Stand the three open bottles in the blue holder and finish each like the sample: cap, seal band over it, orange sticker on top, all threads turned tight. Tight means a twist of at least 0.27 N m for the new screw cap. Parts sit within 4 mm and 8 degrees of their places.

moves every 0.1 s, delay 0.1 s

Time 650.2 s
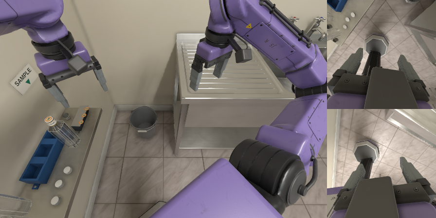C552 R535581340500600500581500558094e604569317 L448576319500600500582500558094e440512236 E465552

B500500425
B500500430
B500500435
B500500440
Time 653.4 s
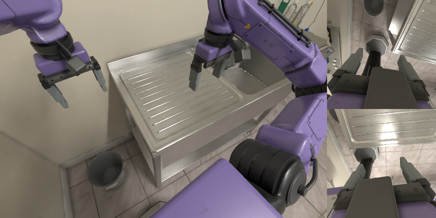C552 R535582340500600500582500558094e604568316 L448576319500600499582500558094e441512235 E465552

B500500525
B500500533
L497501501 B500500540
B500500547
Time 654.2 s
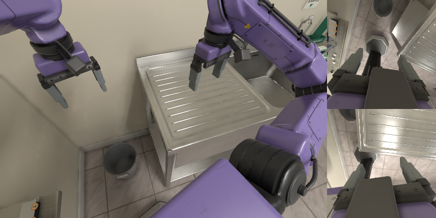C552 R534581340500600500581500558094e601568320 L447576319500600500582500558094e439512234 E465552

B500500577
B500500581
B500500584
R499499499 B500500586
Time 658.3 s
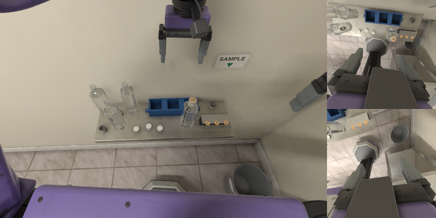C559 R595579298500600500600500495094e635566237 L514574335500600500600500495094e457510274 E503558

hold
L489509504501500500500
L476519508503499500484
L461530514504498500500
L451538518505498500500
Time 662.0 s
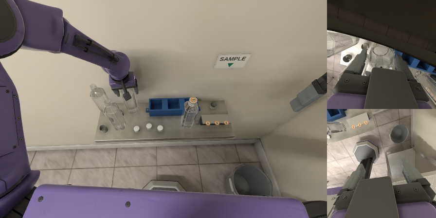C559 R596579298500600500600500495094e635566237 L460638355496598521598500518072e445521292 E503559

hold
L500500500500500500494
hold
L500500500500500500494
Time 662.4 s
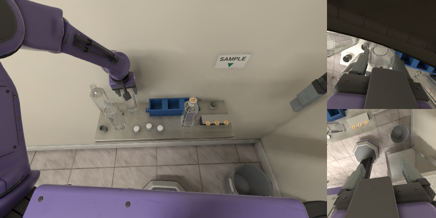C559 R596579298500600500600500495094e635566237 L460638355496598521598500518062e445521292 E503559

hold
L500500500500500500494
hold
hold
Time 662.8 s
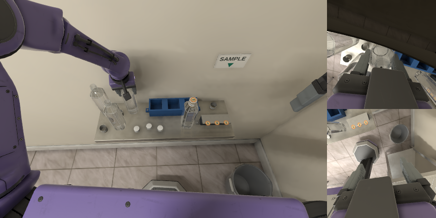C559 R596579298500600500600500495094e635566237 L460638355496598521598500518057e445521292 E503559

hold
L501488500
L503476500500501500504e491489489
L510460500
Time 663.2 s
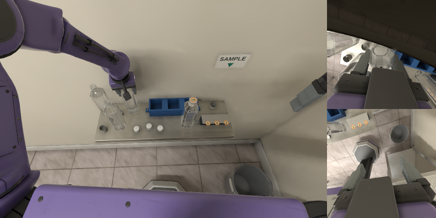C559 R596579298500600500600500495094e636566237 L460638355496598521598500518057e445521291 E503559

L518450499500502500500
L532448499500503500500
L543454500
L554464501501503500500
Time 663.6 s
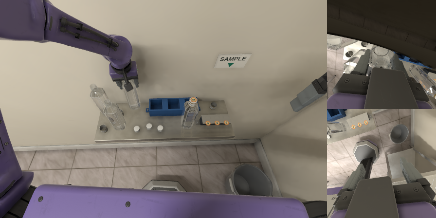C559 R596579298500600500600500495094e636566237 L466624355496598520599501516057e443516286 E503559

L560474502501503500500
L564482501501504500500
L565488501
L566493500501503500500e533513506
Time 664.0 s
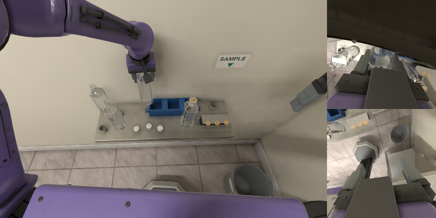C559 R596579298500600500600500495094e635566237 L483616355497598521599501512057e451514283 E503559

L566497500500503500500
L566500501500504499500e525521514
L566502501500504499500e520525519
L566504501e515530523
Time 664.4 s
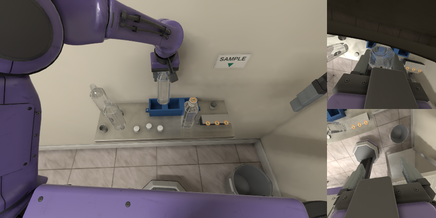C559 R595579298500600500600500495094e635566237 L506615356497598521600501508057e462521287 E503559

L565505500501503499500e515535525
L563506500501503499500e516540526
L560507500501503499500e518543524
L551507501e518541519
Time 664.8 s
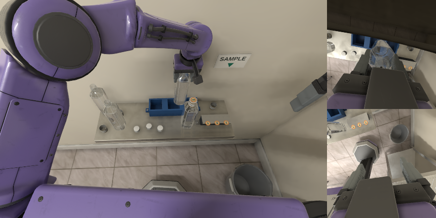C559 R596579298500600500600500495094e635566237 L524617356498598521600501506057e466529292 E503559

L539506501500502499500e516536515
L524503500
hold
L504499499
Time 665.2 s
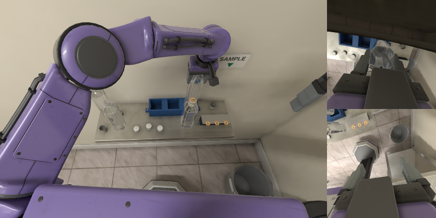C559 R595579298500600500600500495094e635566237 L536620356499598521600501504057e471542298 E503559

hold
hold
hold
L500503499501499500500
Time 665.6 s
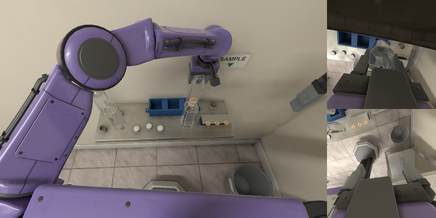C559 R596579298500600500600500495094e635566237 L537620357499598521600500504057e472542298 E503559

L499508498502498500500e499504504
L499512498
L499514498
L500516499e497514509
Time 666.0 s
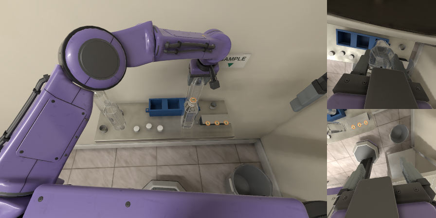C559 R596579298500600500600500495094e635566237 L537623356498597523600500505057e471544299 E503559

L500519499e496517510
L500515499
hold
hold
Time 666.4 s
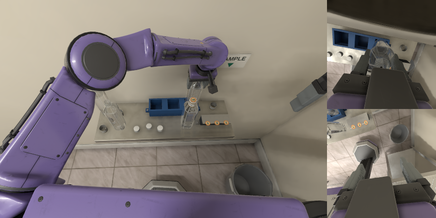C559 R596579298500600500600500495094e635566237 L537628356498597523600500505057e470547301 E503559

L499499499500500500500
hold
hold
L500498500
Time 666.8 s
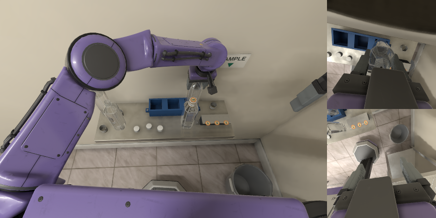C559 R596579298500600500600500495094e635566237 L537629356498597523600500505057e470548301 E503559

hold
L500502500
L500510499
L499517499
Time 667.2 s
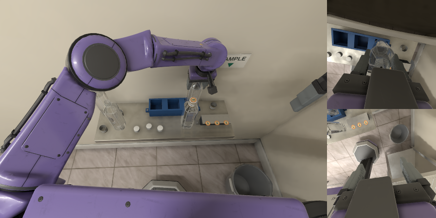C559 R596579298500600500600500495094e635566237 L537629356498597522600500505057e470548301 E503559

L499520499
L500517499e499513505
L500511499e497513506
L500506500500500500516
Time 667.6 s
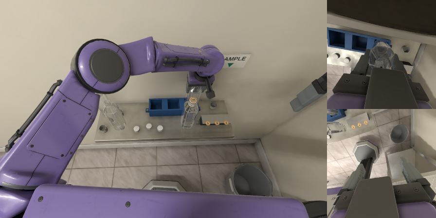C559 R596579298500600500600500495094e635566237 L537636356498597523600501505057e471551302 E503559

hold
hold
hold
L500493500
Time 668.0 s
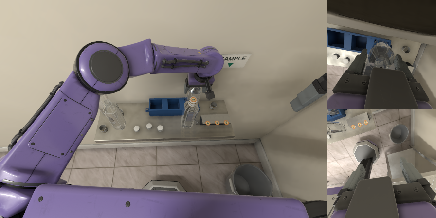C559 R596579298500600500600500495094e635566237 L537636357498597523600500505073e470554303 E503559

L499480500
L499463499
L499450499
L492446497e486470495
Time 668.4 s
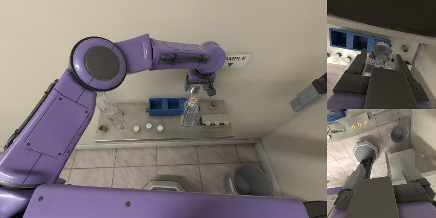C559 R596579298500600500600500495094e635566237 L537628356499597523600500505073e469549302 E503559

L479450494e473466497
L461462490499500500506
L444475486
L433487483e436464494
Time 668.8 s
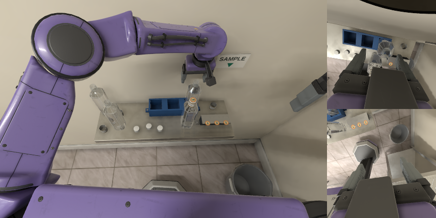C559 R595580298500600500600500495094e635566237 L530616355499597523600500505079e463541301 E503559

L427494481e433469492
L426499480e432475489
L426501480e433480486
L426503479499501501500e434485483
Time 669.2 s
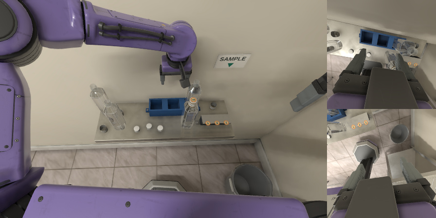C559 R596579298500600500600500495094e636566237 L509613349499597523600500505079e443530299 E503559

L425504480e434490480
L425504480e434494476
L425505480e434499473
L425506480499500500500e434503470
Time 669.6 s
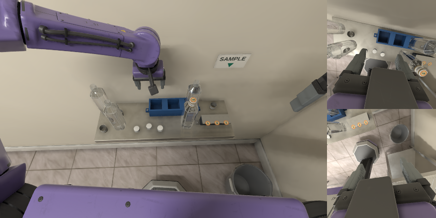C559 R596579298500600500600500495094e635566237 L486614344499597523600500504079e423526294 E503559

L425506480e435508466
L426507480e435514462
L426507480e437520458
L432507481e443524459
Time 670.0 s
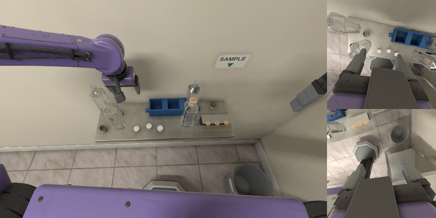C559 R596579298500600500600500495094e635566237 L463615338500597522600500504079e402528283 E503559

L442506484499500501500e452525463
L458505488e467520472
L476504492
L489503497499500501500
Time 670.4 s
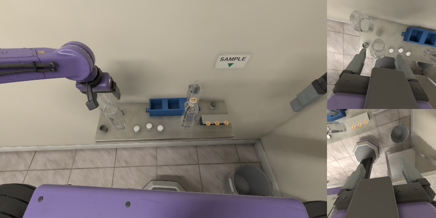C559 R596579298500600500600500495094e636566237 L446617333500598522600499504079e386535272 E503559

hold
L499501500
hold
hold
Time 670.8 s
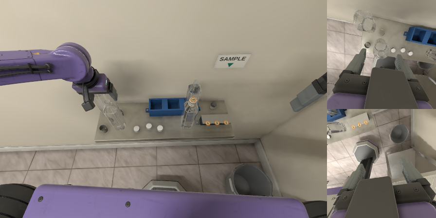C559 R596579298500600500600500495094e635566237 L444617333499598521600500504079e384536270 E503559

hold
L501509498
L502519497
L503530496499499500500
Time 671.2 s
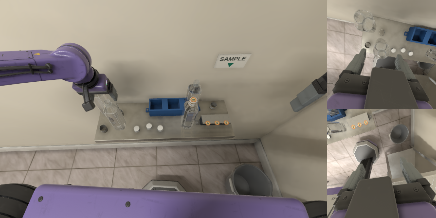C559 R596579298500600500600500495094e636566237 L444618332499598521600500504079e384536270 E503559

L502535497e502509514
L501538498
L501538498
L500535499
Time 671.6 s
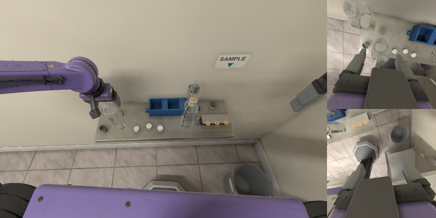C559 R596579298500600500600500495094e636566237 L445630331499598520600500505079e386539275 E503559

L500529499
L500520500
L500511500
L500505500
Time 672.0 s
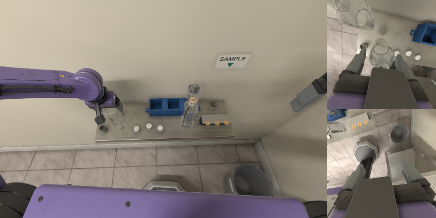C559 R596579298500600500600500495094e635566237 L445638331499598520600500505079e387541279 E503559

hold
hold
L500500500500500499494
hold
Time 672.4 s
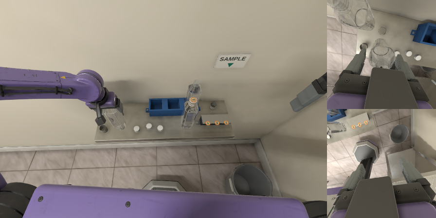C559 R596579298500600500600500495094e635566237 L445638331499598520600500505077e387541279 E503559

hold
L500500500500500500494
hold
L500500500500500500494
